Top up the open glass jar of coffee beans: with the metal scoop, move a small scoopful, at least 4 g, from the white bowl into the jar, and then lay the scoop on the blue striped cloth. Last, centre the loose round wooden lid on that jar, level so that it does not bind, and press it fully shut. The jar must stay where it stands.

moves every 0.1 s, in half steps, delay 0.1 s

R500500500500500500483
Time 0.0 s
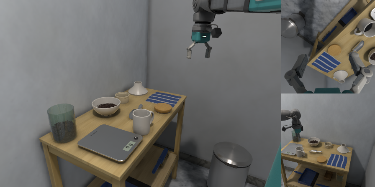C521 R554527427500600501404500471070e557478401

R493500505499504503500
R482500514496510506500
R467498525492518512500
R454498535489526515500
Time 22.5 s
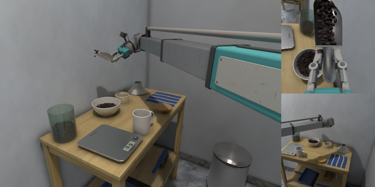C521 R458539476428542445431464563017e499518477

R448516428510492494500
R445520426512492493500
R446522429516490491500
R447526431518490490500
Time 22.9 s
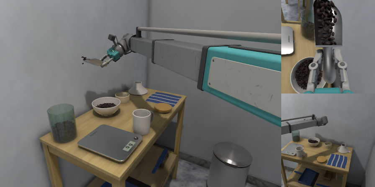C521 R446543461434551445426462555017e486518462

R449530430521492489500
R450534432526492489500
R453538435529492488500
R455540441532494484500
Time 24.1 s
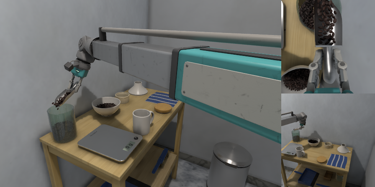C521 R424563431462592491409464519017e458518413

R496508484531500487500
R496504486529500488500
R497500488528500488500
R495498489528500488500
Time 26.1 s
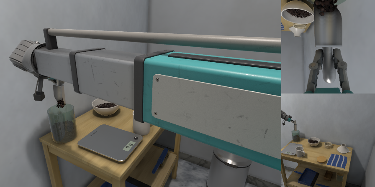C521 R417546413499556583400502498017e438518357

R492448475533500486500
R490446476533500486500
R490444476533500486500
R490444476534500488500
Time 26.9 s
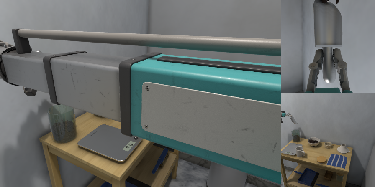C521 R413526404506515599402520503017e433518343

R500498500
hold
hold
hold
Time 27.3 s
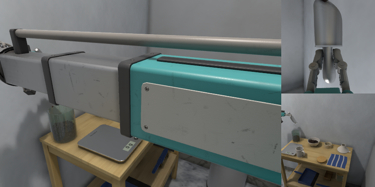C521 R413525404507514599402520504017e433518343

hold
hold
hold
hold
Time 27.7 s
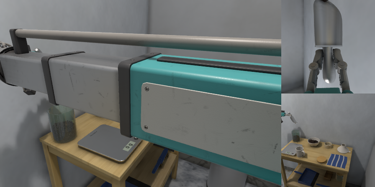C521 R413525404507514599402520504017e433518343

R520508511494502502500
R543516525490506506500
R567526541485512511500
R583534548480518515500
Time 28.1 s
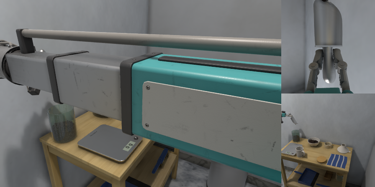C521 R418527406508518598402518505017e436518346

R591538551479520517500
R593540550477520518500
R594540549478520520500
R594540547478522520500
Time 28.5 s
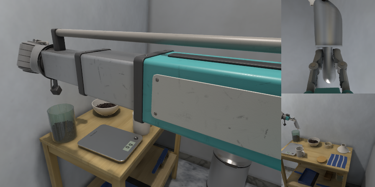C521 R439536419519537591402506518017e452518361

R594540547478522520500
R591540546479522522500
R588538545480524524500
R586538544480524524500
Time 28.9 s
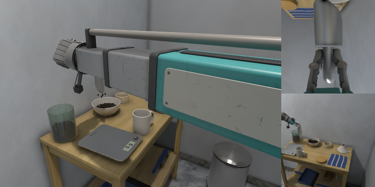C521 R460545429526554580406494534017e467518374

R583536543480524524500
R581534542480524524500
R575532540481524523500
R572530541482524525500
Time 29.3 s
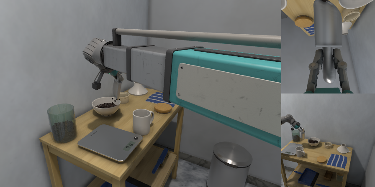C521 R478553439528570565416484552017e482518388

R570528542483524527500
R568526543483522527500
R562524543483522527500
R560522544483524527500
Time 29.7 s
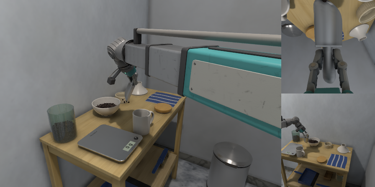C521 R491558447523582553429478566017e493518399

R557520548485524526500
R555516548486522528500
R551514550486522528500
R550512553486522530500
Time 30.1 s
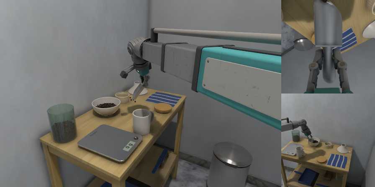C521 R505563459512592538449473582017e511518419

R547510556486522530500
R546506559486522530500
R543504562488522529500
R544500564489520531500
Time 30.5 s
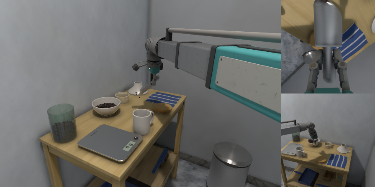C521 R516565471496596527470473591017e526518435

R543496566490520532500
R542494569490520532500
R543490575490518532500
R544488579490518532500
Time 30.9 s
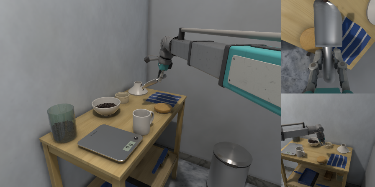C521 R525565486477595522490476597017e543518453

R542484580492518532500
R543480582492518534500
R545476587493518535500
R545474585492516534500
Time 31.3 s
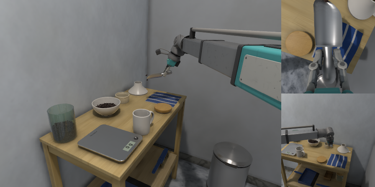C521 R535561504456588520509482598017e560518471

R538476571494512526500
R528482551495508519500
R513488527498504512500
hold
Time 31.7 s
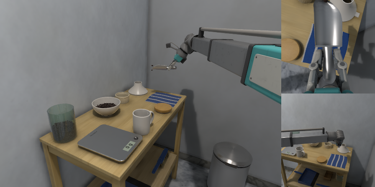C521 R542557518443579520519489598017e570518483

hold
hold
hold
hold
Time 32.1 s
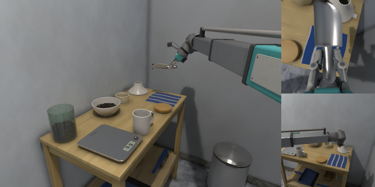C521 R542557518442579520520489597017e570518482

hold
R500504500
R500512500e502514499
R500522500e502524499
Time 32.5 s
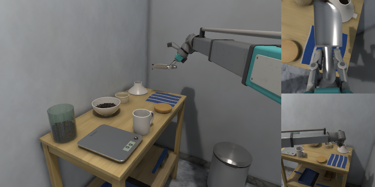C521 R542558518442579520519489597017e570519483

R502532499e502534499
R502542499e500540500
R500552500e496544502
R500556500e494544502
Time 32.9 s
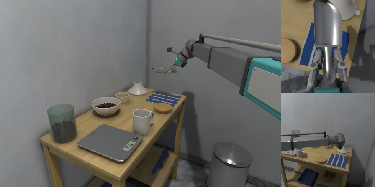C521 R542566518443579520519489597017e570528483

R499556498e496544500
R499552498e499544498
R500550500e500544500
R502552499e500544500
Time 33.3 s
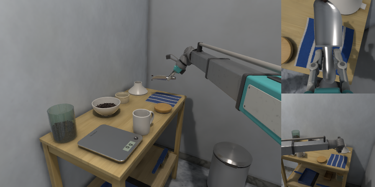C521 R542576518443580520519489598017e569535483

R502552499e500544500
R500550500e500544500
R500552500e500544500
R500550500e500544500
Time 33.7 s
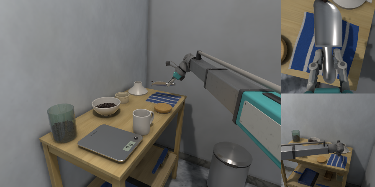C521 R542586518443580520519489598017e569545483

R500550500e500544500
R502552499e500544500
R502552499e500544500
R500552500e500544500
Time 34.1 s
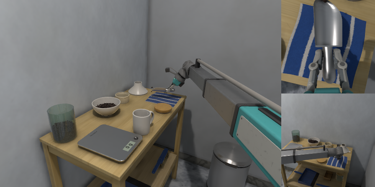C521 R542597518444580520519489598017e570558483

R500548500e500544500
R500542500e504544498
R500530500e506536498
R499516498e501518497
